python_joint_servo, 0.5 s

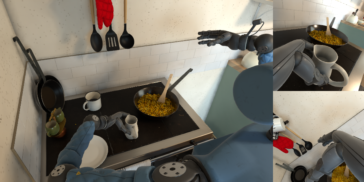R joints 65 40 -18 122 59 -75 109, 514 -151 491, 30 93 -20, 94 -33 -9, 96, tips 17 -13 122, 29 106 124, 6 107 125, -18 107 121. L joints 58 56 -71 86 127 -44 -12, 499 200 72, -34 -66 -67, -89 46 0, 64, tips 18 -6 124, 27 -85 125, 6 -87 125, -16 -81 121. Torso joints 388. Camera -94 414 803, 73 -30 -62, -36 -93 3
right.servo_j([1.137, 0.692, -0.312, 2.138, 1.038, -1.312, 1.900])
right.gripper.move(0.096)
right.move_thumb(0.017, -0.013, 0.122)
right.move_index(0.029, 0.106, 0.124)
right.move_middle(0.006, 0.107, 0.125)
right.move_ring(-0.018, 0.107, 0.121)
left.servo_j([1.011, 0.974, -1.236, 1.507, 2.218, -0.770, -0.201])
left.gripper.move(0.064)
left.move_thumb(0.018, -0.006, 0.124)
left.move_index(0.027, -0.085, 0.125)
left.move_middle(0.006, -0.087, 0.125)
left.move_ring(-0.016, -0.081, 0.121)
torso.move(0.388)

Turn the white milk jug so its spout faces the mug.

left.servo_j([1.011, 0.974, -1.237, 1.506, 2.218, -0.770, -0.200])
left.gripper.move(0.087)
left.move_thumb(0.017, 0.007, 0.123)
left.move_index(0.028, -0.097, 0.125)
left.move_middle(0.006, -0.100, 0.125)
left.move_ring(-0.017, -0.097, 0.121)
